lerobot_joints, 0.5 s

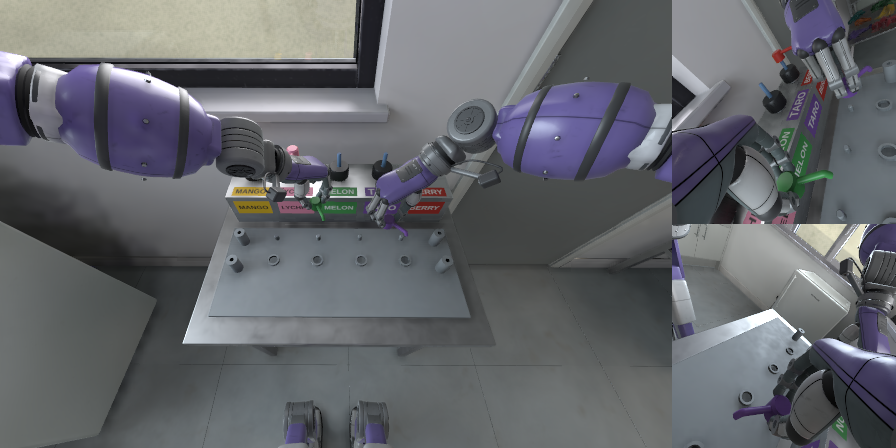R joints 114 47 -109 94 130 -53 -77, 459 -114 137, -1 5 -100, -23 97 6, 20, tips 15 29 124, 24 63 125, 6 64 125, -10 43 56. L joints 127 36 -128 106 61 -22 42, 514 48 133, 3 -3 -100, -65 76 -5, 20, tips 15 -28 124, 24 -63 126, 6 -63 125, -10 -43 56. Torso joints 436. Base. Head 0 55. Camera 157 0 548, 57 0 -82, 0 -100 0
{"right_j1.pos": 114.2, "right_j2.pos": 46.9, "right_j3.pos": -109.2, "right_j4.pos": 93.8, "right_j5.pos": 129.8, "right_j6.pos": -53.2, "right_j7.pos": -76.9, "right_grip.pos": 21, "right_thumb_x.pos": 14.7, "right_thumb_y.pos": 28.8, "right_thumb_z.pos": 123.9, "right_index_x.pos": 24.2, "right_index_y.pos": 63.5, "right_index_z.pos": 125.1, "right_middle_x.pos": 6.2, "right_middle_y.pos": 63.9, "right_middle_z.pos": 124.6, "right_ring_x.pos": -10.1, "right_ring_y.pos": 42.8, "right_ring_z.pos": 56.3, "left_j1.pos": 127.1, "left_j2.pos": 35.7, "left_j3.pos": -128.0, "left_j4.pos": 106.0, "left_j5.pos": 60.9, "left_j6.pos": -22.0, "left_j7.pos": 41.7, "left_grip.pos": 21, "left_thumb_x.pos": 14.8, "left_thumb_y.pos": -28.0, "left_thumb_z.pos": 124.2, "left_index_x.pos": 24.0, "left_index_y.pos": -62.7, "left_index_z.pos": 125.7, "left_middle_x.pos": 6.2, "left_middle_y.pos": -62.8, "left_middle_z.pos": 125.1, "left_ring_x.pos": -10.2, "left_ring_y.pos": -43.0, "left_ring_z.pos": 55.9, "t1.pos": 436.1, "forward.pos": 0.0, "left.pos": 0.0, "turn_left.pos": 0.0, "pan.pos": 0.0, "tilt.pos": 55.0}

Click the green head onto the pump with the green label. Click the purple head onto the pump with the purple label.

{"right_j1.pos": 123.7, "right_j2.pos": 44.8, "right_j3.pos": -111.6, "right_j4.pos": 87.6, "right_j5.pos": 127.0, "right_j6.pos": -43.2, "right_j7.pos": -48.7, "right_grip.pos": 5, "right_thumb_x.pos": 17.8, "right_thumb_y.pos": 51.3, "right_thumb_z.pos": 116.4, "right_index_x.pos": 22.2, "right_index_y.pos": 51.5, "right_index_z.pos": 121.1, "right_middle_x.pos": 5.9, "right_middle_y.pos": 54.7, "right_middle_z.pos": 121.3, "right_ring_x.pos": -10.1, "right_ring_y.pos": 42.4, "right_ring_z.pos": 56.5, "left_j1.pos": 122.0, "left_j2.pos": 30.2, "left_j3.pos": -109.6, "left_j4.pos": 83.7, "left_j5.pos": 112.8, "left_j6.pos": -36.5, "left_j7.pos": -23.7, "left_grip.pos": 4, "left_thumb_x.pos": 18.1, "left_thumb_y.pos": -58.6, "left_thumb_z.pos": 112.7, "left_index_x.pos": 21.0, "left_index_y.pos": -45.7, "left_index_z.pos": 119.8, "left_middle_x.pos": 5.2, "left_middle_y.pos": -48.9, "left_middle_z.pos": 119.1, "left_ring_x.pos": -10.2, "left_ring_y.pos": -42.2, "left_ring_z.pos": 56.5, "t1.pos": 434.3, "forward.pos": -0.2, "left.pos": -0.2, "turn_left.pos": 0.0, "pan.pos": -0.1, "tilt.pos": 55.0}
